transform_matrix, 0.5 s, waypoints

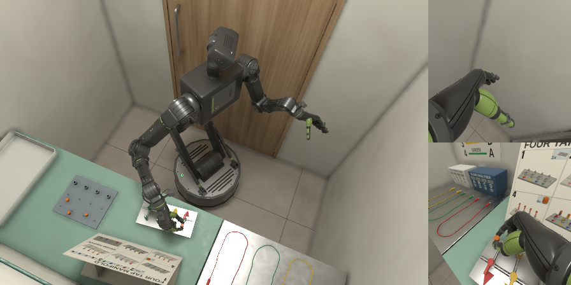R 393 -530 93, 46 45 -77, 68 -73 -2, 3, tips 15 34 124, 16 59 125, 6 45 66, -10 42 58, -22 40 53. L 522 278 183, 82 -30 -49, -29 -95 9, 96, tips 15 12 123, 21 -106 124, 4 -106 125, -13 -107 122, -28 -104 102. Base. Camera 757 -723 1542, -35 36 -86, 68 73 3
right matrix: 0.570 0.680 0.461 0.393 0.513 -0.733 0.446 -0.530 0.642 -0.018 -0.767 0.093; gripper: 0.003; thumb: 0.015 0.034 0.124; index: 0.016 0.059 0.125; middle: 0.006 0.045 0.066; ring: -0.010 0.042 0.058; little: -0.022 0.040 0.053
left matrix: 0.498 -0.289 0.818 0.522 -0.069 -0.953 -0.295 0.278 0.864 0.091 -0.494 0.183; gripper: 0.096; thumb: 0.015 0.012 0.123; index: 0.021 -0.106 0.124; middle: 0.004 -0.106 0.125; ring: -0.013 -0.107 0.122; little: -0.028 -0.104 0.102
base: 0.000 0.000 0.000

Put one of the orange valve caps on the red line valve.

right matrix: 0.574 0.680 0.457 0.389 0.517 -0.733 0.442 -0.532 0.635 -0.018 -0.772 0.091; gripper: 0.000; thumb: 0.016 0.040 0.123; index: 0.016 0.054 0.124; middle: 0.006 0.045 0.065
